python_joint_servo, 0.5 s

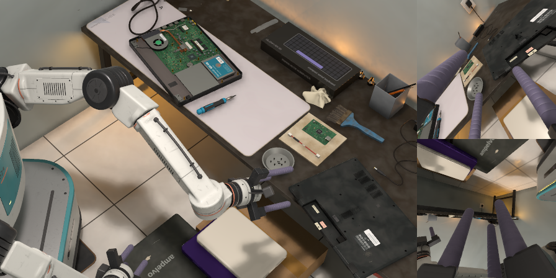R joints 157 26 -14 131 72 -52 -9, 472 -185 -19, 22 79 -57, -70 -28 -66, 48. L joints 117 -13 43 58 45 84 53, 867 -14 110, 82 46 -34, 27 -84 -47, 98. Torso joints 134. Camera 648 -1043 1582, 1 62 -78, 100 2 3
right.servo_j([2.741, 0.458, -0.238, 2.285, 1.261, -0.914, -0.153])
right.gripper.move(0.048)
left.servo_j([2.047, -0.227, 0.749, 1.005, 0.787, 1.461, 0.923])
left.gripper.move(0.098)
torso.move(0.134)

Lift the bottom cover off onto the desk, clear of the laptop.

right.servo_j([2.741, 0.458, -0.238, 2.285, 1.261, -0.913, -0.154])
left.servo_j([2.116, -0.211, 0.820, 1.080, 0.865, 1.515, 0.869])
